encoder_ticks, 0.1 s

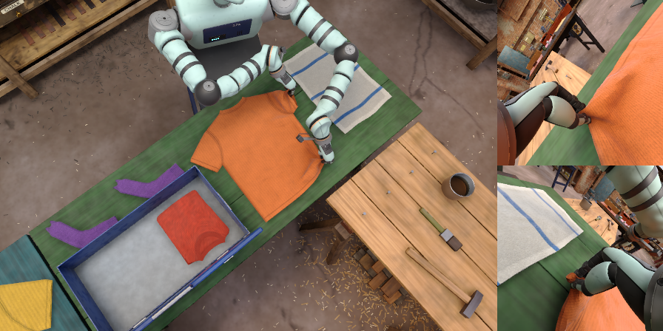R joints 105 8 -82 106 75 -94 128, 353 202 71, -5 11 -99, 88 48 1, 0, tips 11 32 104, 18 37 104, 3 41 105. L joints 82 55 -68 83 72 -84 93, 674 247 43, -2 5 -100, -96 -29 0, 0, tips 12 -30 105, 18 -41 105, 3 -39 105. Torso joints 158. Base. Camera 1054 -200 1470, -29 10 -95, 27 96 2
3246,2143,1112,3254,2903,980,3502,0,11,32,104,18,37,104,3,41,105,2976,2674,1275,2989,2873,1091,3103,0,12,-30,105,18,-41,105,3,-39,105,158,0,0,2048

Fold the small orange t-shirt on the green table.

3243,2196,1134,3304,2908,987,3506,0,18,67,83,14,15,90,5,28,97,2994,2660,1275,2976,2892,1063,3103,0,18,-70,82,14,-15,89,5,-26,97,158,0,0,2048
